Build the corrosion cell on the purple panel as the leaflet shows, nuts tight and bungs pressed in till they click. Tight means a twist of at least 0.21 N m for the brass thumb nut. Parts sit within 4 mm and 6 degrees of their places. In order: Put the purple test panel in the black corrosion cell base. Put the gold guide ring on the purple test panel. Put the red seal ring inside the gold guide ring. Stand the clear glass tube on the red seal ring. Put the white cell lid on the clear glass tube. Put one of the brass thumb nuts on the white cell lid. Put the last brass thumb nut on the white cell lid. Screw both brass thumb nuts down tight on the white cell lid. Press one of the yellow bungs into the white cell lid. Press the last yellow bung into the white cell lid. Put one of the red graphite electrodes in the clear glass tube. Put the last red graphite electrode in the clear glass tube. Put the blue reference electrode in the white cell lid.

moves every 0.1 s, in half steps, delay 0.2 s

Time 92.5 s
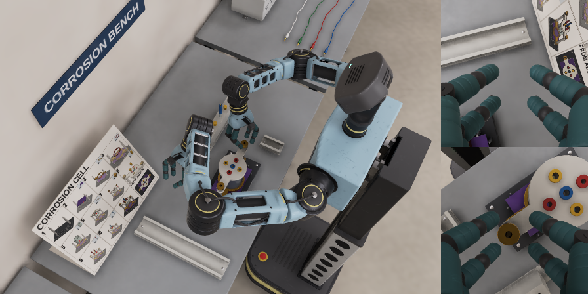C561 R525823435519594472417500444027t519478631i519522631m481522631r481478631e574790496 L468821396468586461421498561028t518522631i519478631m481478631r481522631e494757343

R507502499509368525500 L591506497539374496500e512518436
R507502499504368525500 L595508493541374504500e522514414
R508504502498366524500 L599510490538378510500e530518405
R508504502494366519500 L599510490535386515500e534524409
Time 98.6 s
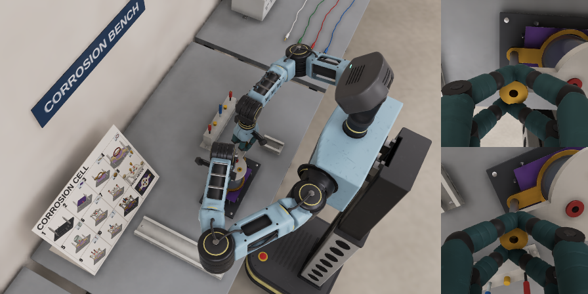C561 R526832436501600500419500441000t519497628i519506631m481499627r481491632e573787496 L505831395500600499551501586000t520505629i519496629m481491632r481498626e502766320

R504498502500636500500e499496502 L504498500500636500500e502496501
R504498502500636500500 L502498501501636498500
R504498500502636501500e499494502 L502500501500638500500
R504498500502636501500t500523483 L504500502500638500500
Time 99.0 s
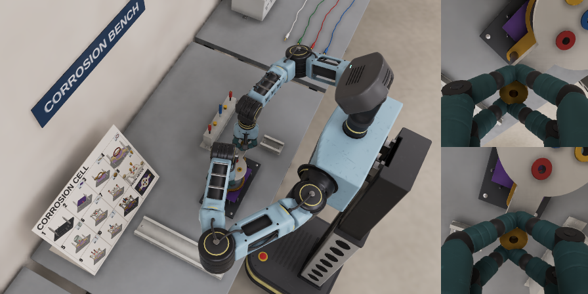C561 R526832437501600500402501518000t519497628i519506631m481498627r481491632e573788496 L505831395500600500597500523000t520505629i519496629m481491632r481498626e502765320

R504498500500636500500e498498499 L504498502500638500500
R504496500500636500500 L504498502500636500500
R504498500500636500500t499520486i500459463m500468471r500543462 L504498502500636500500t499474482i500535470m500542464r500470473
R503498499500636500500t499507495i500475482m500484488r500527481 L504498502500636500500t499487492i500520487m500526482r500486490e499494506
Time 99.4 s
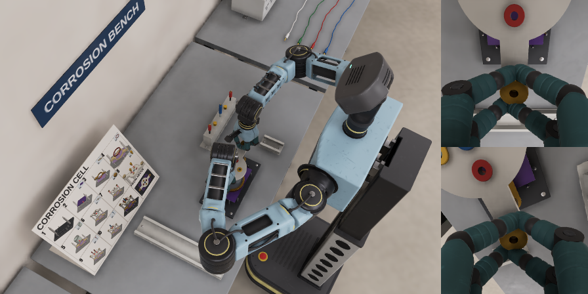C561 R526832437500600500445500584000t519500627i519506631m481498627r481491632e573788496 L505831395500600500583500445000t520505629i519496629m481491632r481498626e502765320

R503498499500612500500t499491503i500499496m500508501r500503496 L504498502498614499500t499504500i500497500m500503496r500508502
R502498501502568501500t499485505i500509499m500517504r500493499 L504498502498570499500t499510501i500489502m500494499r500517504
R502496501502530501500m500517504r500492500 Lr500518505
Rt500489503i500511502m500516504r500490501 L503498499500508500500t500507502i500490503m500491502r500516505
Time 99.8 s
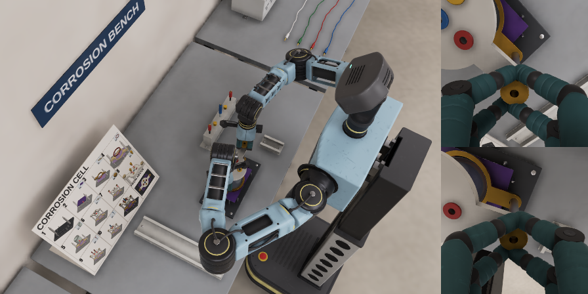C561 R526832437501600500519500598000t519498626i519505631m481500627r481493631e574791495 L505831395500600500520500402000t519507630i519496629m481492631r481499626e502765320

Rt500496501m500510502r500495501 Lt500503501m500496501r500511503
Rt500499500i500502500m500502500r500498500 Li500498501r500503501
R504500500500492500500t500501500m500499500 L504500502500492500500r500499499
R504500500500454500500m500497500r500501500 L504500500500454500500r500497499
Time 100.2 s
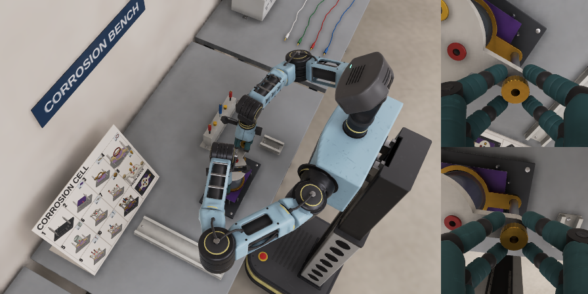C561 R526831437500600500532500595016t519483631i519516631m481517631r481484631e574792494 L505831395500600500507500400015t519516631i519485631m481485631r481517632e502764320

R503500499500410500500m500498500 L504498500500408500500
R502498501500376500500 L503498499499376502500
R502498501498364499500e498474512 L502498501499364502500
R504498502498360499500 L502500501499360502500e498498504
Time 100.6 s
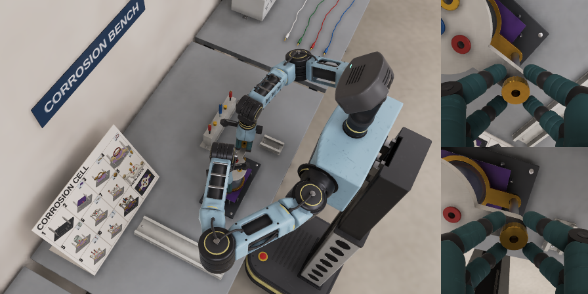C561 R526832437500600500510500599015t518484631i519516631m481516631r481484631e574791495 L505831395501600500529500404015t519516631i519484631m481485631r481517631e502765320

R504498502498360499500 L502498501502358501500
R504498500497360501500 L504498500502358501500
R503498499497362501500 L504498500502360501500
R503500499500362500500 L504498500500360500500
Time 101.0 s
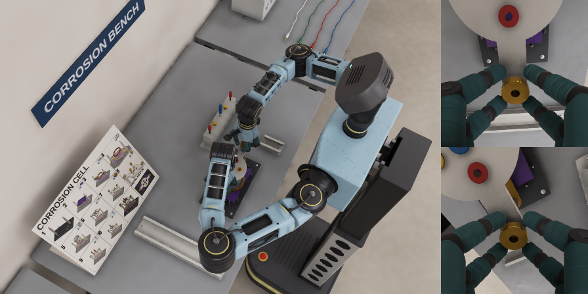C561 R526831437501600500435500576015t518484631i519516631m481516631r481485631e573787496 L505831395500600499590499456015t519516631i519484631m481485631r481516631e502765320

R502500501500360500500 L503500499500360500500e500496504
R502500501500360500500 L502500501499358502500
R502498501500360500500e499478506 L502498501499358502500
R504498500500360500500 L504498502499358502500
